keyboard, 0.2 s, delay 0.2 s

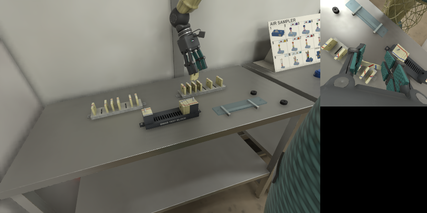R 143 292 706, 29 88 -38, -77 -1 -63, 51. Base. Camera 457, -5 57 82, 100 10 0

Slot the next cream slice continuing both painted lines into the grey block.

> a8 f1 s11 q21 x10
